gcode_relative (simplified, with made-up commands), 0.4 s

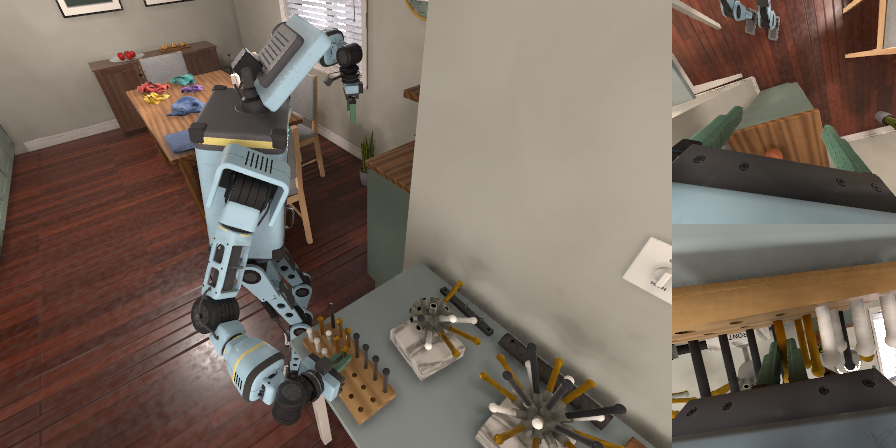R 222 -515 865, 65 66 -37, -71 70 0, 11. L 340 291 1216, 0 0 -100, 0 100 0, 110. Base. Camera 215 -1002 1742, 2 77 -64, 100 -7 -6

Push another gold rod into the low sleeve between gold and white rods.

T1 G91 G1 X-0.3 Y0.2 Z35.9 A0.1 B-0.3 C0.0 S0.0
